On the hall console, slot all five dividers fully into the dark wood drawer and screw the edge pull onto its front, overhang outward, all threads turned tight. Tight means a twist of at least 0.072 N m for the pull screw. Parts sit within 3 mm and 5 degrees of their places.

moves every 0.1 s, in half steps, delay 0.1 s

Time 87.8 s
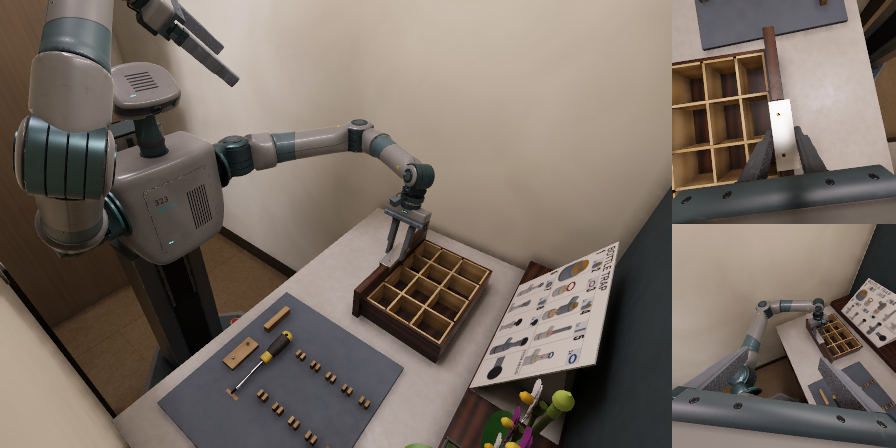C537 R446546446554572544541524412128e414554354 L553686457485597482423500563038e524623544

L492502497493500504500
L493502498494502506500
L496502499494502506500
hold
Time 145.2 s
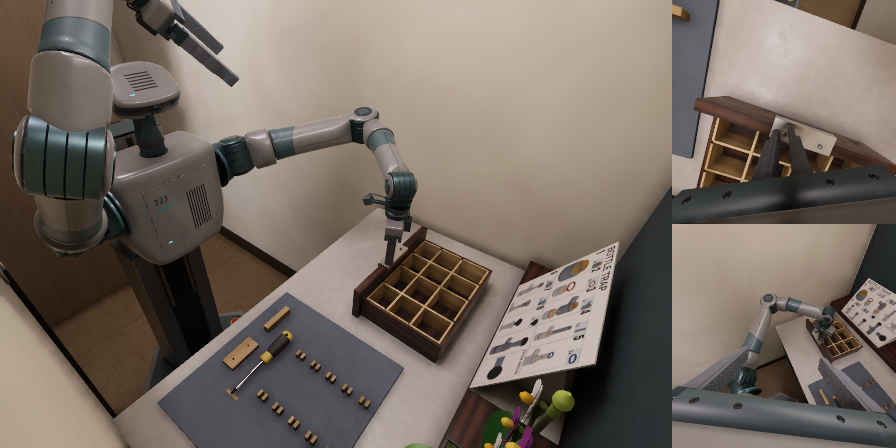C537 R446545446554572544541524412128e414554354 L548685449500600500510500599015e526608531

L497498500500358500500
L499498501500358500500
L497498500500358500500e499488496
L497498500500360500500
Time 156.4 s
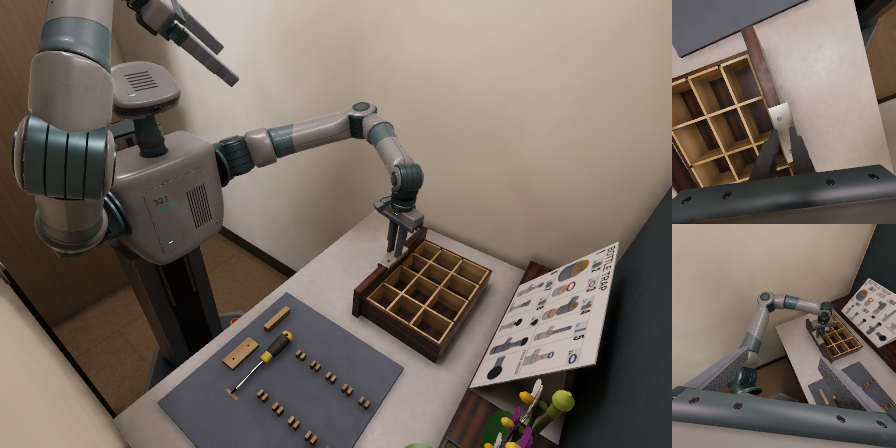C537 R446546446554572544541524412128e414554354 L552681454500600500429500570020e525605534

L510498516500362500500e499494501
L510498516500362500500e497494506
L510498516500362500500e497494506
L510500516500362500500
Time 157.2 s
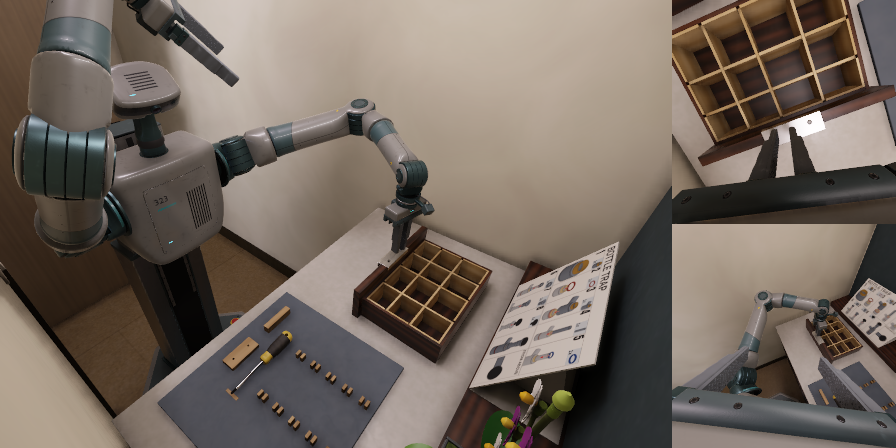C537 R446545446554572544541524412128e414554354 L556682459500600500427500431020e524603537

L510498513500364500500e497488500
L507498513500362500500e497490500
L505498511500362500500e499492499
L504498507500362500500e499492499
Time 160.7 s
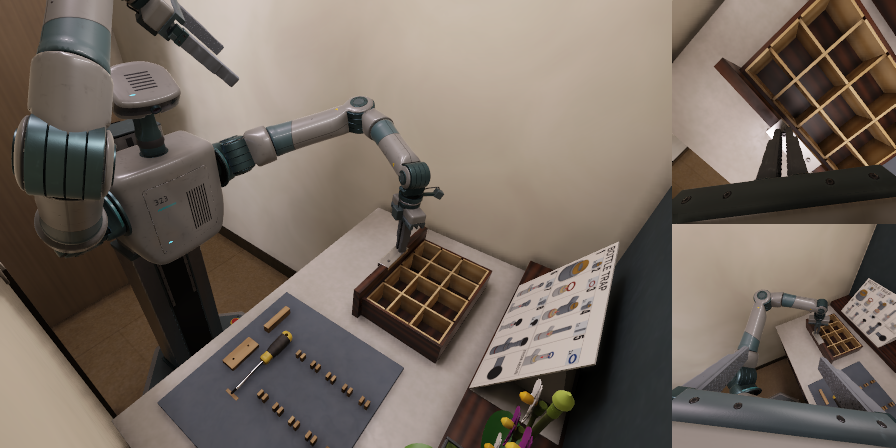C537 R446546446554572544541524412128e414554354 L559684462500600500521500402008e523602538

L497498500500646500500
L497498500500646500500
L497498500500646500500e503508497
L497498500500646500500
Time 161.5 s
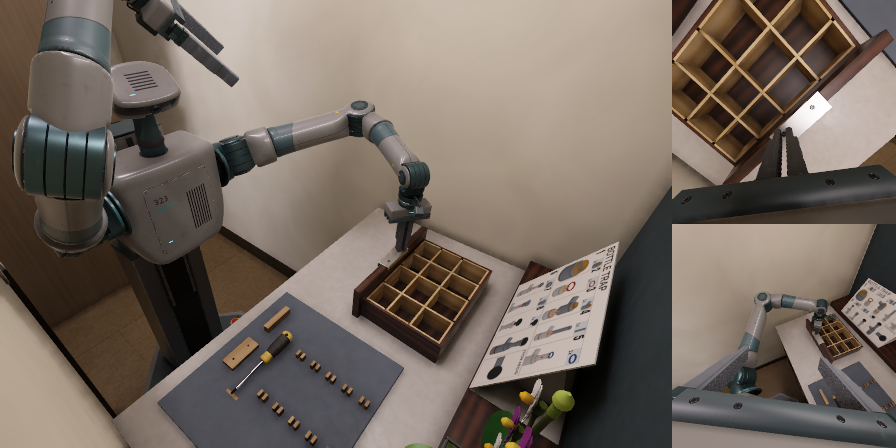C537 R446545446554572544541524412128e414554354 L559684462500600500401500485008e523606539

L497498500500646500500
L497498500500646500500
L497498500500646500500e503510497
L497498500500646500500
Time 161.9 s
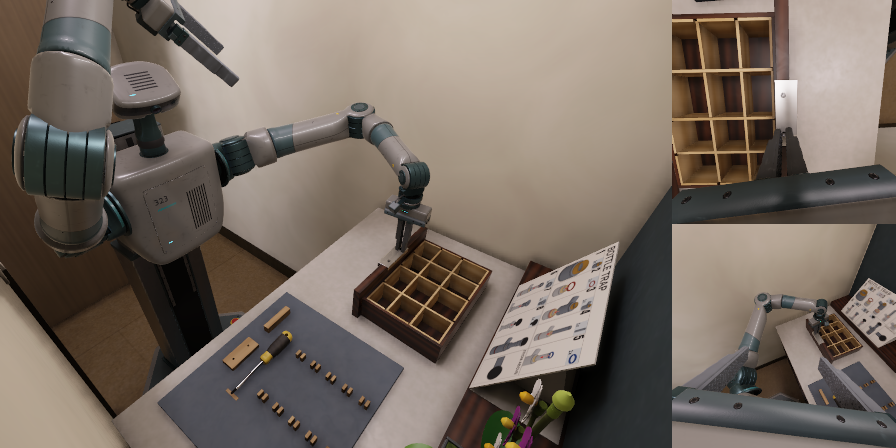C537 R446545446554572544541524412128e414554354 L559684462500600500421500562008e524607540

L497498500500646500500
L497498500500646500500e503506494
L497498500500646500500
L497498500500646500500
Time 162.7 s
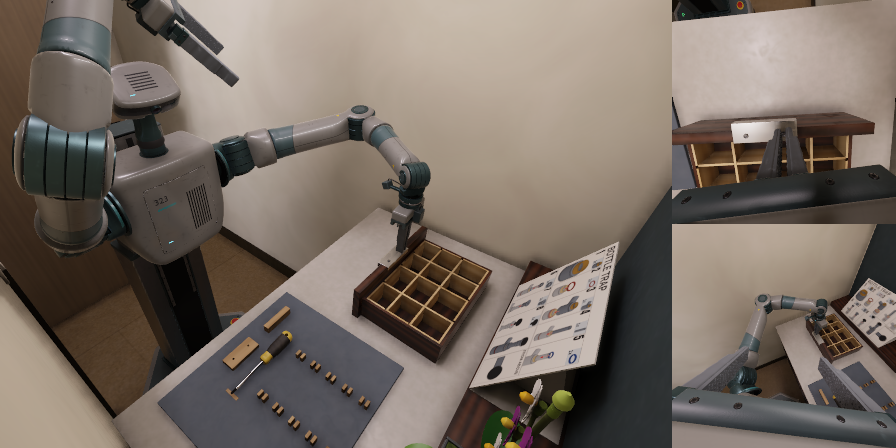C537 R446545446554572544541524412128e414554354 L559684462500600500564500577008e524610540

hold
hold
hold
hold
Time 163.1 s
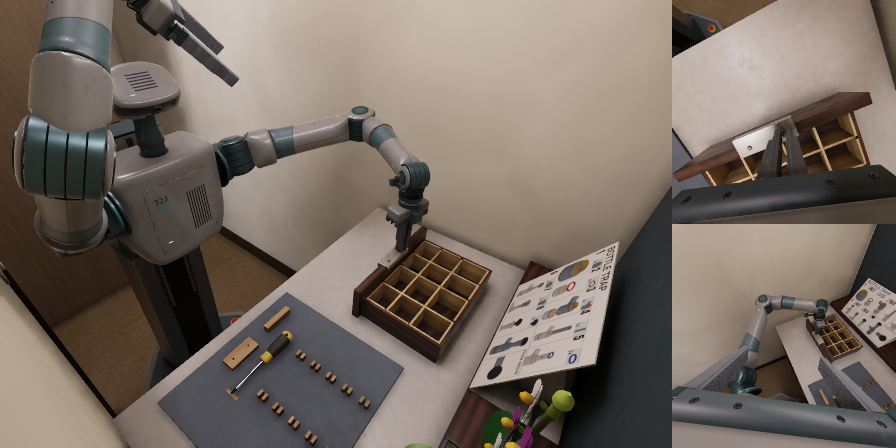C537 R446545446554572544541524412128e414554354 L559684462500600500582500558008e524610540

L497498500500500500500
hold
L497498500500482500510
L497498500500450500507
L497498500500416500500e500494497
L497496500500388500500
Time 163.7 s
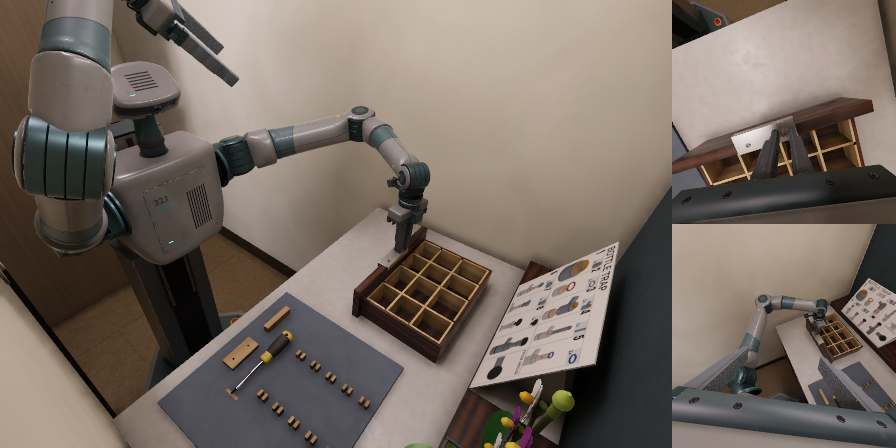C537 R446546446554572544541524412128e414554354 L559685463500600500572500569015e524610540

L496496499500372500500
L496496499500364500500e502494493
L496498499500360500500
L497498500500358500500e500490494
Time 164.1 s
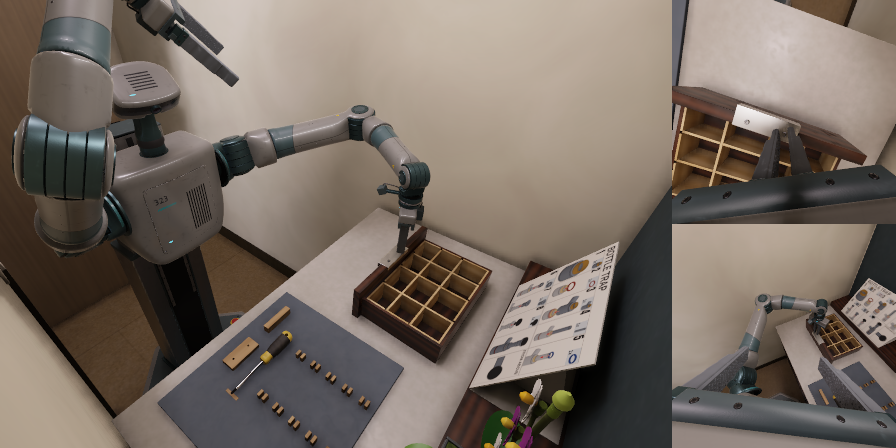C537 R446545446554572544541524412128e414554354 L559685462500600500511500599015e524609540

L497498500500358500500
L497496500500360500500
L497498500500360500500e500490494
L497498500500360500500
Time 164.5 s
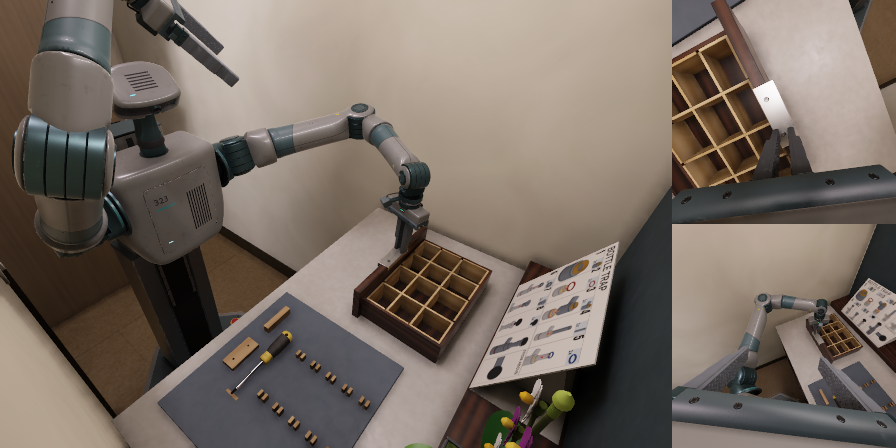C537 R446546446554572544541524412128e414554354 L559685462500600500437500578015e524608540

L499496499501360499500
L497498500501360499500
L497498500501358499500e500490494
L497498500499358499500
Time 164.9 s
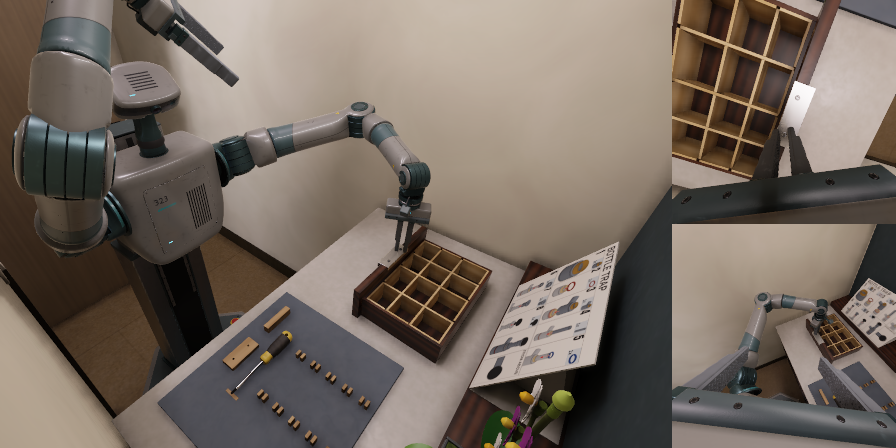C537 R446545446554572544541524412128e414554354 L559685462500600500401500511015e524606539

L497496500499358499500
L497496500500360500500e500490494
L497496500500360500500
L497498500500360500500
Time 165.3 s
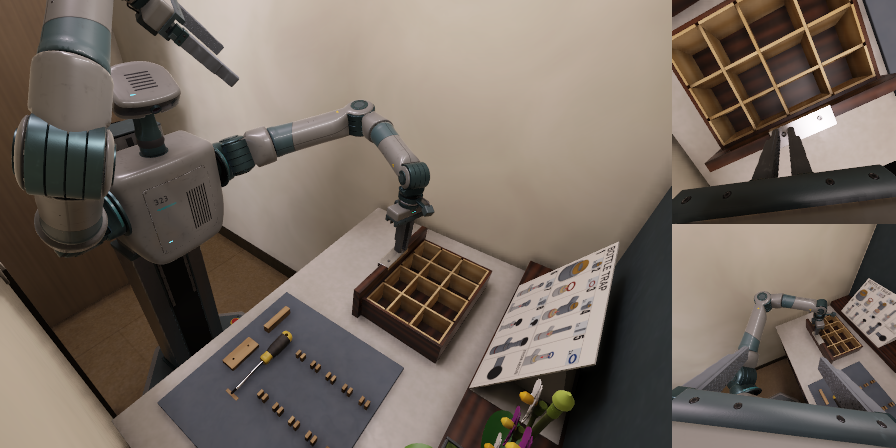C537 R446545446554572544541524412128e414554354 L559685463500600500422500437015e523605539

L497498500500360500500e500490492
L497498500500360500500
L499496499500360500500
L497496500500358500500e500488492
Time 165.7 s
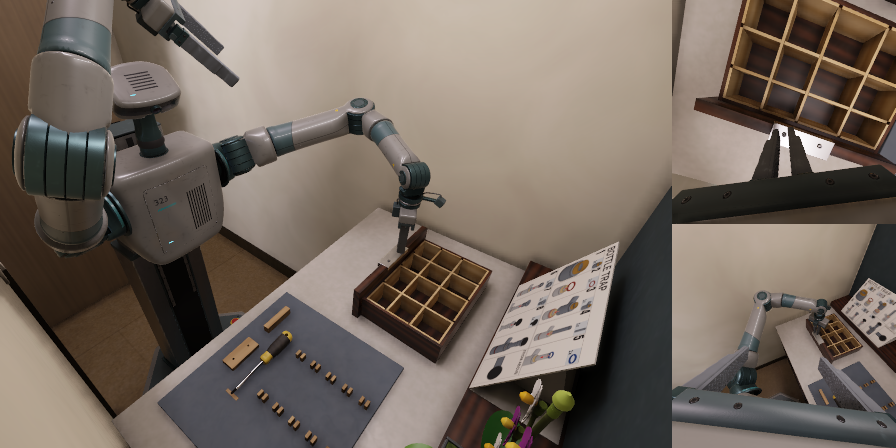C537 R446546446554572544541524412128e414554354 L559685463500600500490500401015e523603539

L496496499501358499500
L496496499501360499500
L496498499500360500500e500486489
L497498500500360500500
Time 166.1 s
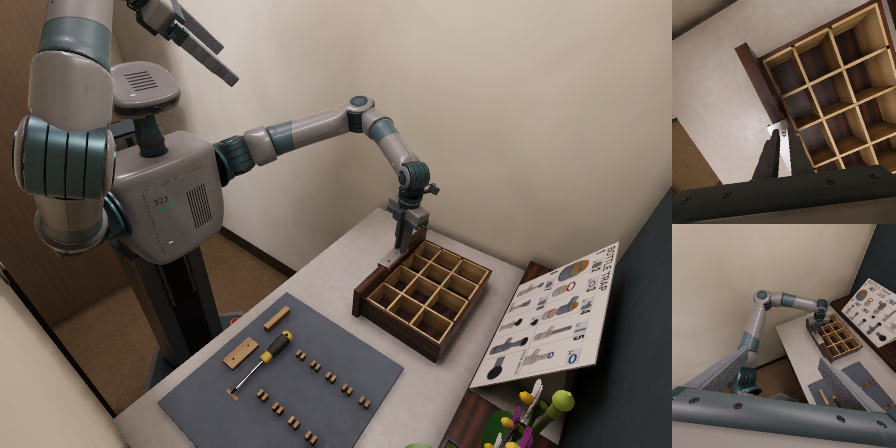C537 R446545446554572544541524412128e414554354 L559685462500600500563500422015e523601538

L497498500500364500500
L497496500500374500500
L497498500500420500485
L497498500500490500500
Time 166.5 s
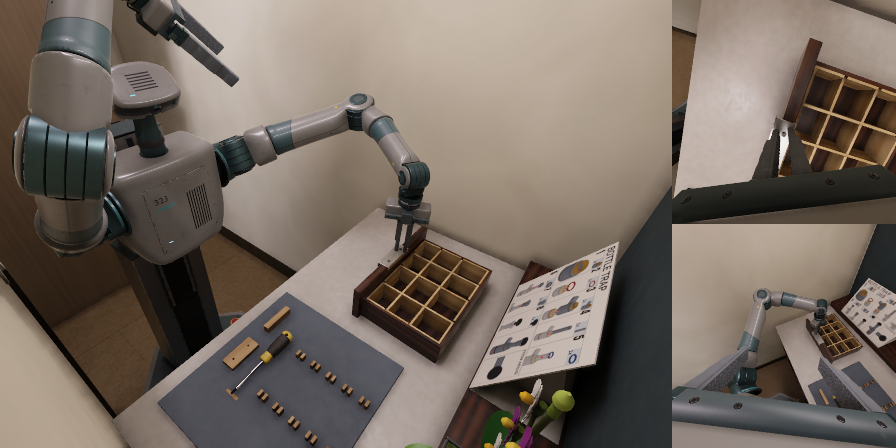C537 R446546446554572544541524412128e414554354 L559685462500600500599500485015e522599538

L497498500500558500500e503502494
L497498500500604500500
L497498500500626500500
L497498500500636500500
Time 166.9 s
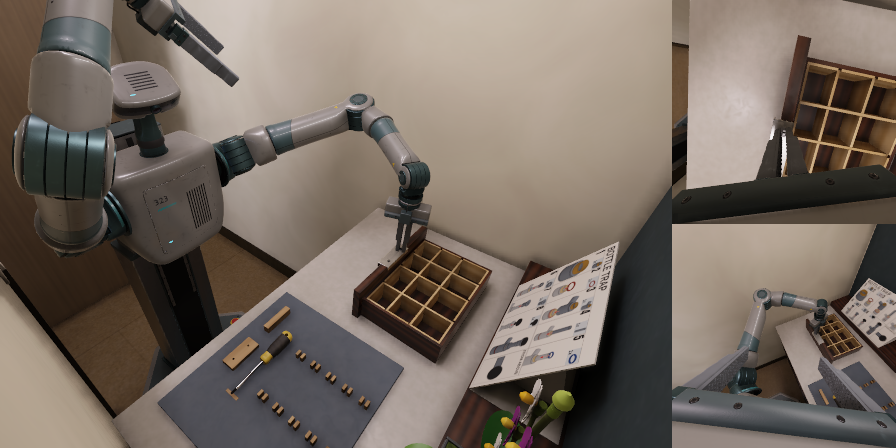C537 R446545446554572544541524412128e414554354 L559685462500600500591500458008e523599538

L497498500500640500500e504514499
L497498500500642500500
L497498500500642500500
L497498500500642500500e503512500
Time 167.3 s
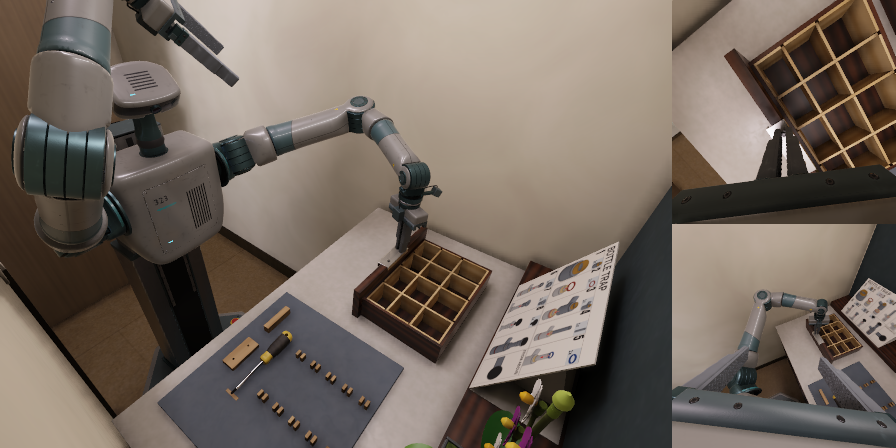C537 R446545446554572544541524412128e414554354 L559685462500600500535500406008e523602538

L497498500500642500500
L497498500500642500500
L497498500500642500500e503510497
L497498500500640500500
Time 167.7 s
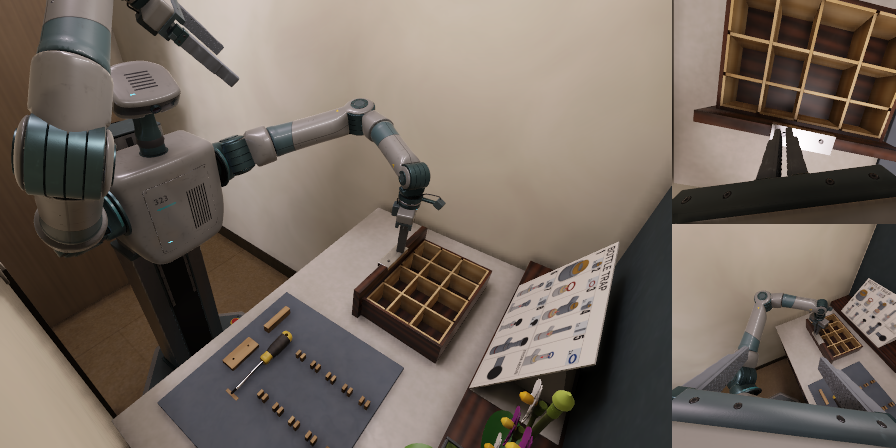C537 R446545446554572544541524412128e415554354 L559685462500600500458500409008e523604539

L497496500500640500500
L497496500500640500500
L497496500500642500500e501506499
L497496500499642501500
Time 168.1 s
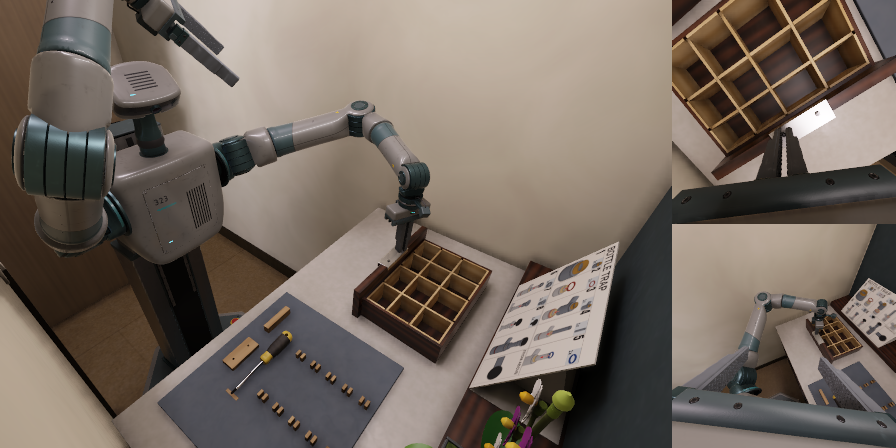C537 R446546446554572544541524412128e414554354 L559685462500600500406500465008e524606539

L497496500500642500500
L497496500500642500500
L497496500500642500500e503510497
L497496500500642500500
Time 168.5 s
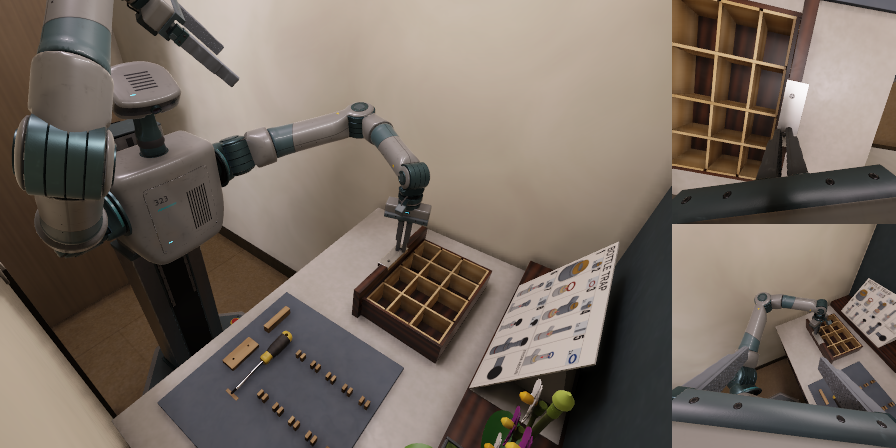C537 R446546446554572544541524412128e414554354 L559685462500600500410500543008e524607540

L497496500500642500500
L497496500500642500500e501506499
L497496500500640500500
L497496500500640500500
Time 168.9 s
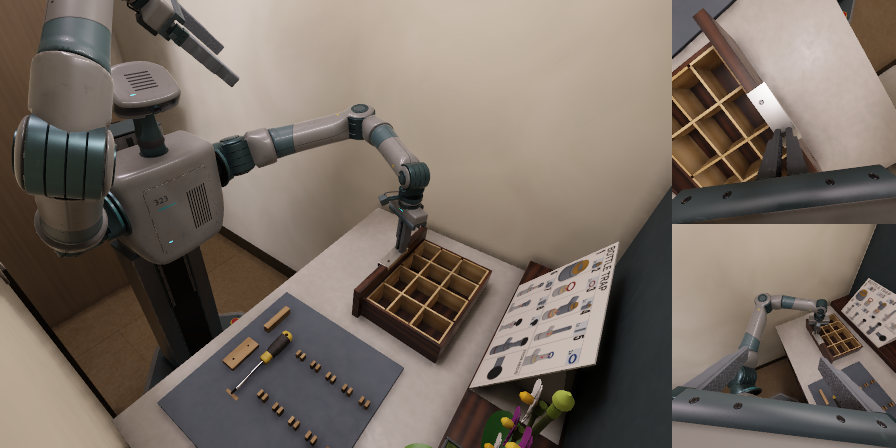C537 R446546446554572544541524412128e414554354 L559685462500600500467500594008e524609540

L497496500500642500500e503506494
L497496500500642500500
L497496500500636500500
L497496500500626500500
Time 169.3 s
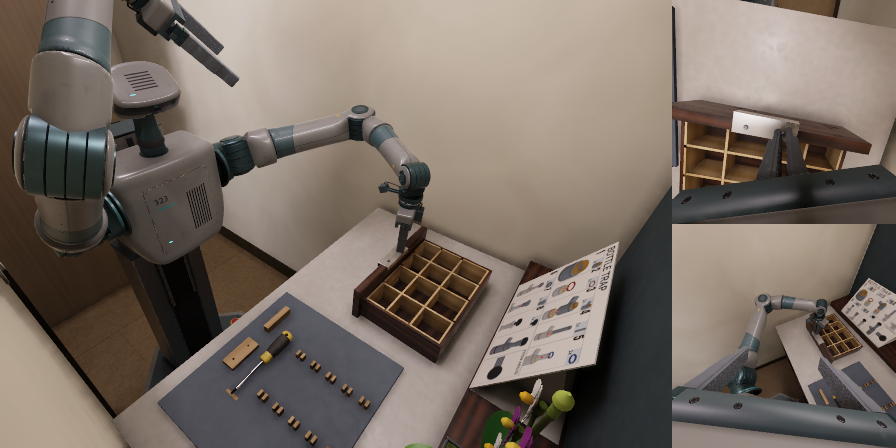C537 R446546446554572544541524412128e414554354 L559685462500600500544500590008e524609540

L497496500500598500500e501502496
L497496500500560500500
hold
L497496500500510497500
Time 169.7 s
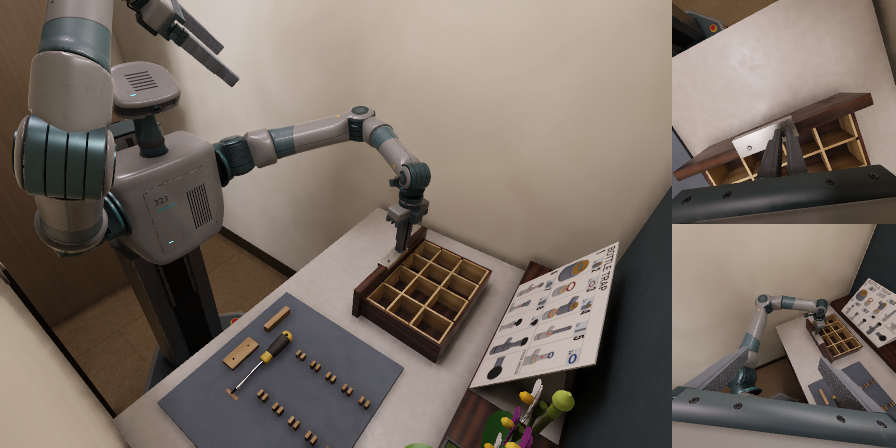C537 R446546446554572544541524412128e414554354 L559685462499600500582501557008e524610540

hold
hold
L497496500500500500500
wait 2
L497496500500466500510
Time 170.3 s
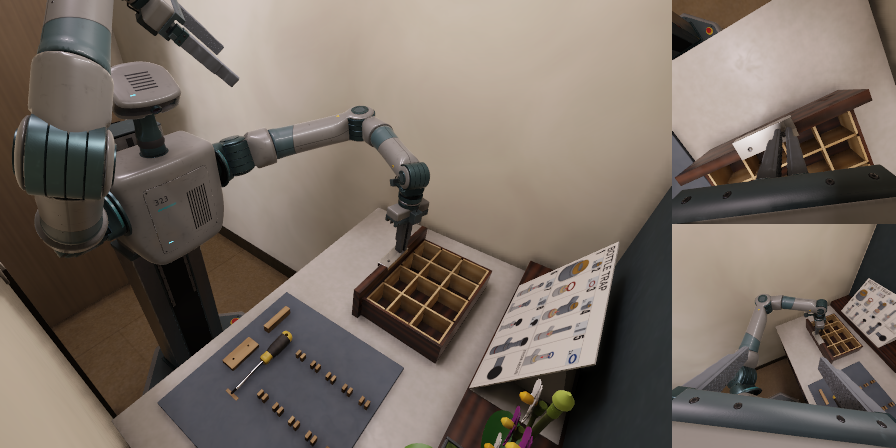C537 R446546446554572544541524412128e414554354 L559685462500600500583500555008e524610540

L497496500500432500507
L497498500500396500500
L497500500500376500500e502494493
L497500500500366500500
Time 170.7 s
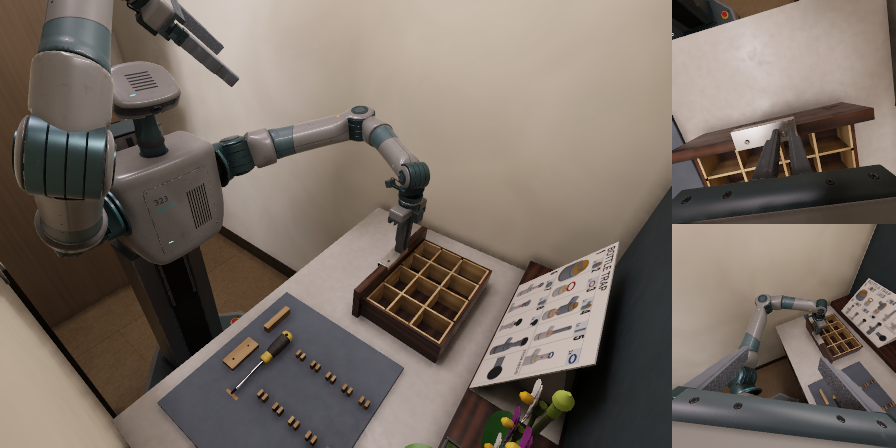C537 R446545446554572544541524412128e414554354 L559685462500600500564500577015e524610540

L496500499500362500500
L496500499500360500500
L496500499500358500500e502492493
L496500499500358500500
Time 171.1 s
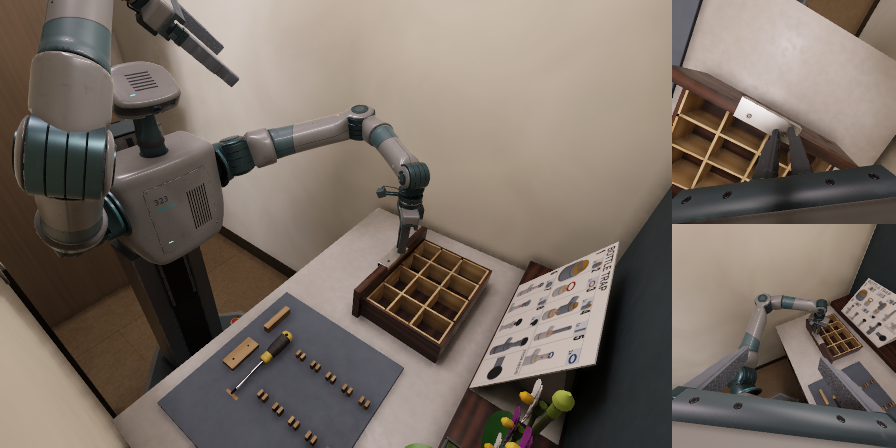C537 R446546446554572544541524412128e414554354 L559685463500600500494500600015e524609540

L499500499500358500500
L499500501500358500500e500492494
L497500500500358500500
L499500501500358500500
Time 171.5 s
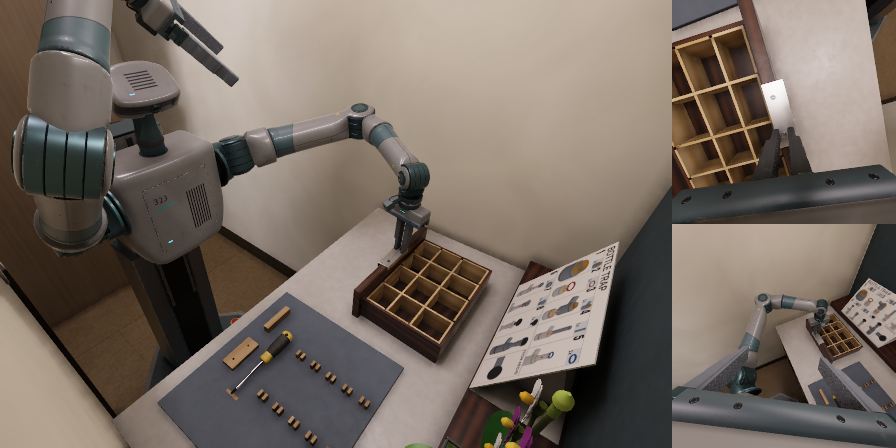C537 R446545446554572544541524412128e415554354 L559685462500600500425500566015e524608539

L499500501500358500500e500492494
L497500503500358500500
L497500503500358500500
L496500504500360500500e500490494
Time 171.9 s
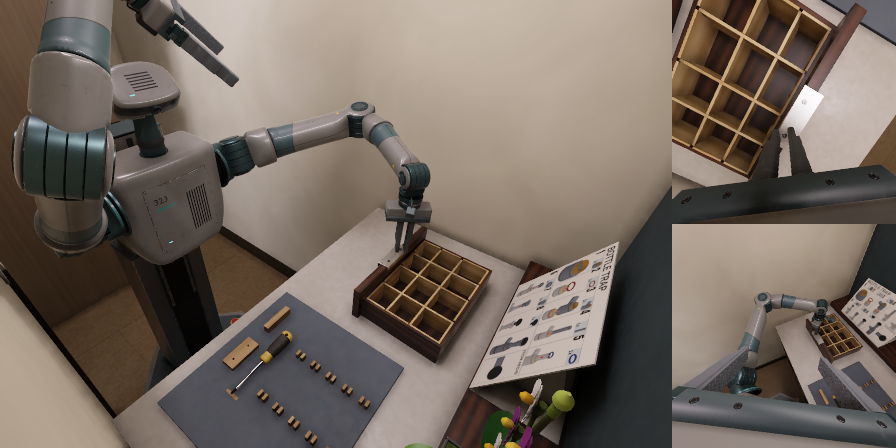C537 R446546446554572544541524412128e414554354 L559685462500600500400500493015e524606539

L497500503500360500500
L496500501500358500500
L494500500500358500500
L496500499500358500500e502490490
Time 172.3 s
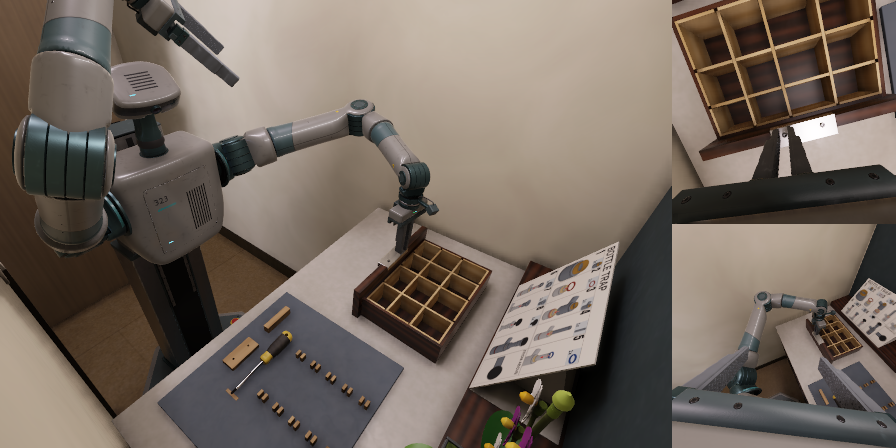C537 R446545446554572544541524412128e414554354 L559685463500600500435500424014e523605539

L497500497500358500500
L497500497500358500500
L497500500500358500500e500488492
L497500500500360500500
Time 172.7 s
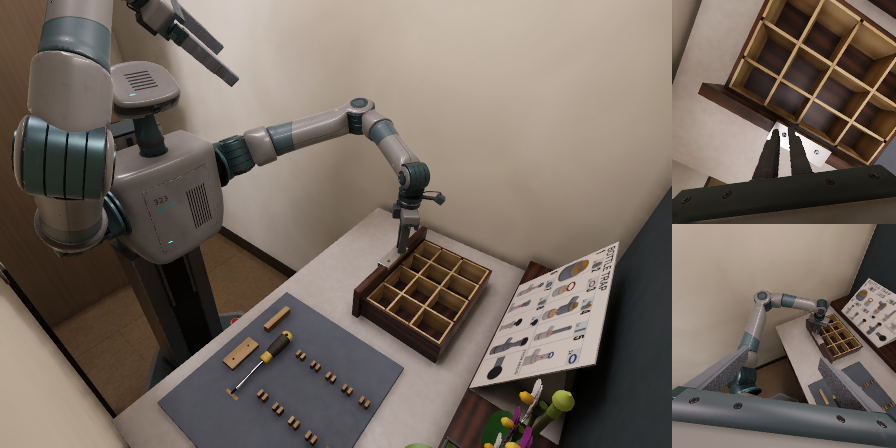C537 R446545446554572544541524412128e415554354 L559685462500600500508500400015e523603539

L496500501500360500500
L496500501500358500500
L497500500500360500500e500490492
L499500499500368500500
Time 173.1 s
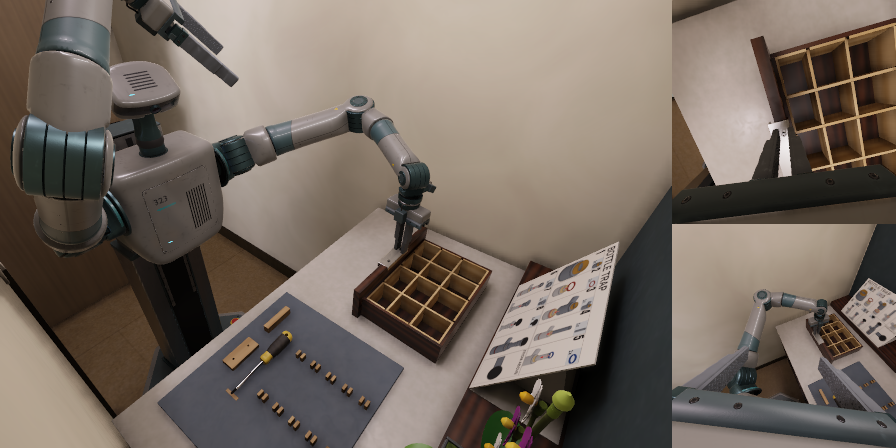C537 R446545446554572544541524412128e414554354 L559685463500600500576500435015e523601538

L497500497500390500485
L496500499500454500500
L497500500500524500500e501500496
L497500500500584500500
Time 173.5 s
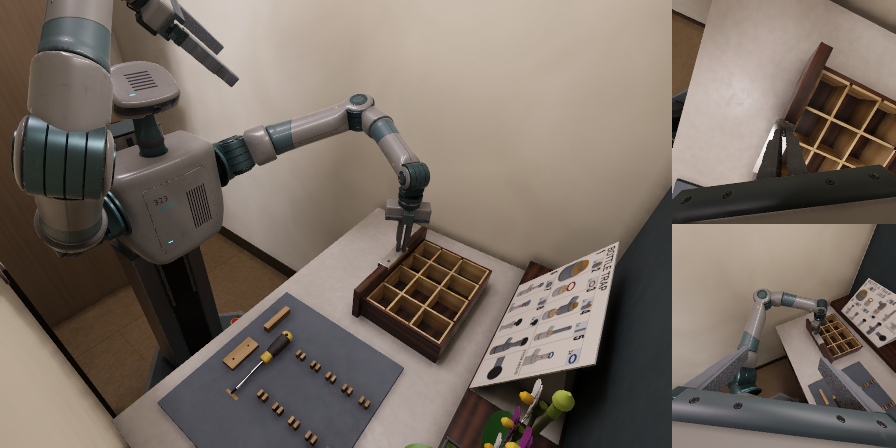C537 R446546446554572544541524412128e415554354 L559685462500600500600500491008e523600538

L497500500500618500500
L497500500500634500500
L497500500500642500500e504514499
L497500500500644500500
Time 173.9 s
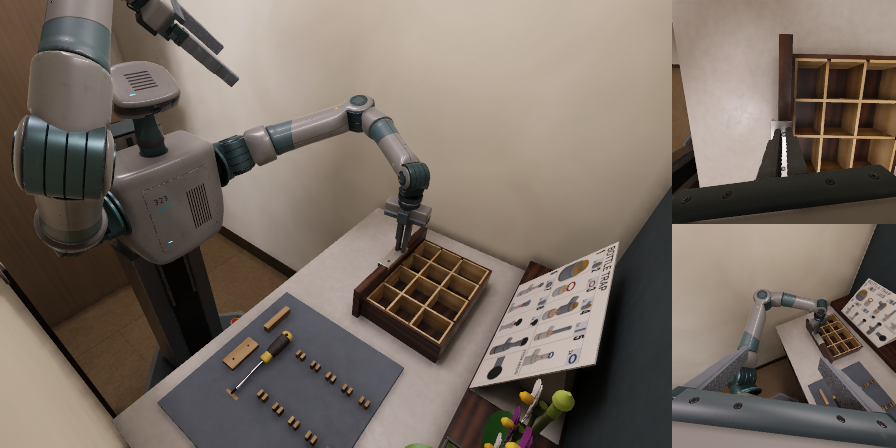C537 R446545446554572544541524412128e415554354 L559685462500600500582500442008e523601538

L497500500500644500500
L497500500500644500500e503510497
L497500500500644500500
L497500500500644500500
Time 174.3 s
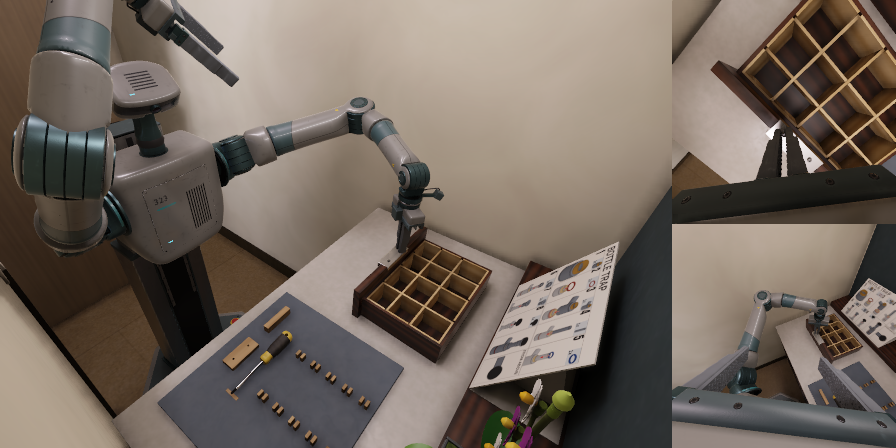C537 R446546446554572544541524412128e415554354 L559685462500600500517500401008e523603538

L497500500500644500500
L497500500500644500500e504512496
L497500500500644500500
L497500500500644500500
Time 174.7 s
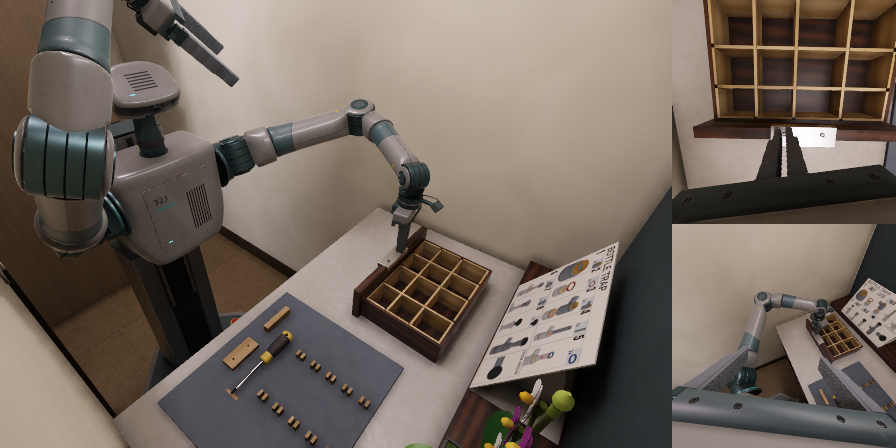C537 R446545446554572544541524412128e414554354 L559685462500600500442500419008e523605539

L497500500500644500500
L497500500500644500500e503510497
L497500500500644500500
L497500500500644500500
